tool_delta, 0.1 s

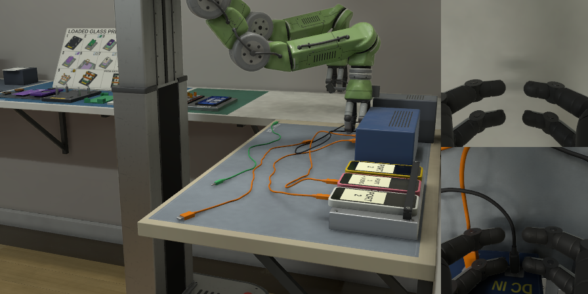R 363 370 1464, -5 99 -13, 36 14 92, 16, tips 19 -17 130, 18 15 130, -18 16 130, -18 -16 130. L 398 332 1914, 0 100 0, 37 0 93, 18, tips 18 16 130, 18 -17 130, -18 -17 130, -18 17 130. Base. Camera 1251, 0 26 96, 100 2 0

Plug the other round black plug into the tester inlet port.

R500500500500500500502t500500500i500502500m500501500r500499500 L500500500500500500499t500500500i500500500m500500500r500500500 B500500500
